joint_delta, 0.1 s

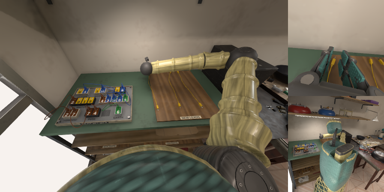R joints 109 57 64 119 33 85 103, 808 -370 80, 73 -48 -50, -55 -84 0, 26. Torso joints 495. Base. Head -22 46. Camera 124 -31 525, 64 -26 -72, -38 -93 0

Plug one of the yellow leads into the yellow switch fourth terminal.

R485475501477511539537496 B500500500 E501500
